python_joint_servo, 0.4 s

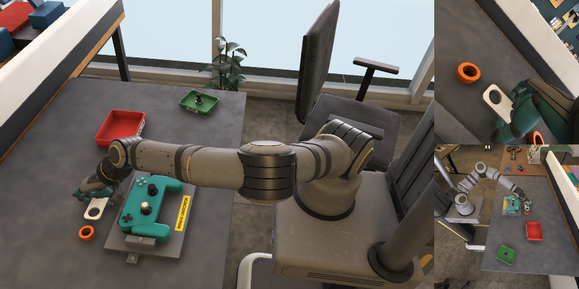R joints 126 -64 114 92 89 37 -43, 609 83 879, 0 0 -100, 100 -1 0, 32, tips 13 9 91, 13 70 92, 5 36 61. Torso joints 547. Base. Camera 263 524 1560, 8 -71 -70, -99 -13 1
arm.servo_j([2.205, -1.115, 1.994, 1.599, 1.550, 0.640, -0.756])
arm.gripper.move(0.032)
arm.move_thumb(0.013, 0.009, 0.091)
arm.move_index(0.013, 0.070, 0.092)
arm.move_middle(0.005, 0.036, 0.061)
torso.move(0.547)
base.move(0.000, 0.000, 0.000)

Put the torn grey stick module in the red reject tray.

arm.servo_j([2.181, -1.087, 1.954, 1.605, 1.501, 0.670, -0.718])
arm.gripper.move(0.028)
arm.move_thumb(0.013, 0.012, 0.090)
arm.move_index(0.013, 0.066, 0.092)
arm.move_middle(0.005, 0.036, 0.062)
